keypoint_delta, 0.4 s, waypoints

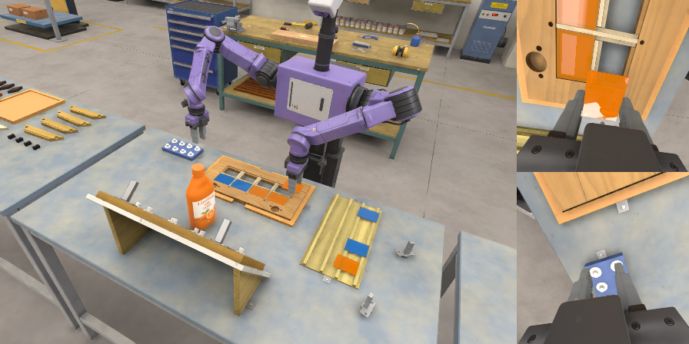R -229 757 1209, 0 100 0, -58 0 -81, 35. L 173 799 956, 1 100 0, 46 0 89, 52. Base. Camera 865, 2 61 79, 100 -4 0

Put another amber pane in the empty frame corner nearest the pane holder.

R500500500500500500500500500 L471528523494501497501501507 B500500500
